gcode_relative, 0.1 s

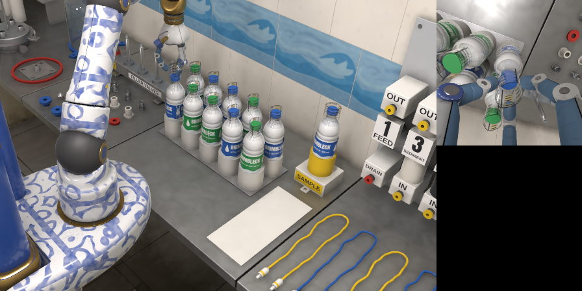R 525 240 257, -1 0 -100, 17 99 -1, 34, tips 0 -24 146, 22 12 146, -22 13 146. Base. Camera -342 -814 1027, 56 55 -62, 72 -69 4

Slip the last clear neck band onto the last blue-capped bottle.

G91 G1 X-0.1 Y-0.7 Z-6.3 A0.0 B0.0 C0.0 S19.1
